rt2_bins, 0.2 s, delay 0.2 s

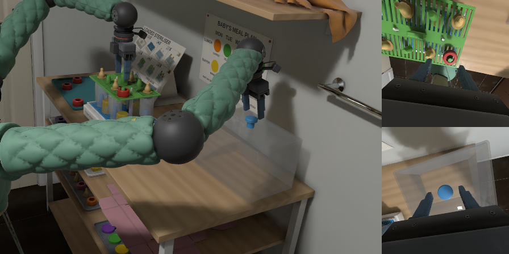R 930 -105 243, 25 6 -97, 24 -97 0, 64. L 562 231 259, 0 0 -100, 22 -98 0, 64. Camera 256 -1306 798, 33 85 -42, 94 -31 10

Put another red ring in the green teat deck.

0 128 128 128 128 128 128 108 117 164 126 128 128 128 106
